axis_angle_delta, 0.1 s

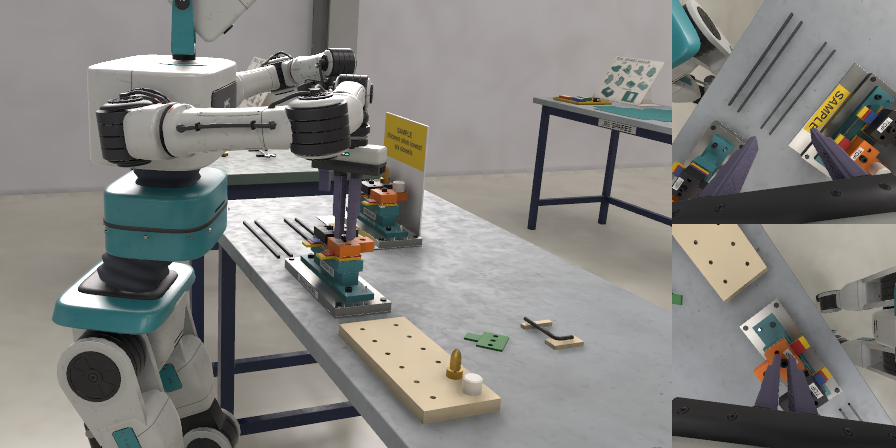R 379 -18 126, 0 -1 -100, -95 30 0, 12. L 330 280 152, 0 0 -100, 30 95 0, 87. Base. Camera 455 -1417 546, -6 96 -28, 100 8 5

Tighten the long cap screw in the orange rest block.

right position: 0.0 0.1 0.0; rotation: 0.62 0.05 0.78 0.4; gripper: 0.0
left position: 0.0 0.0 0.0
base: 0.0 0.0 0.0
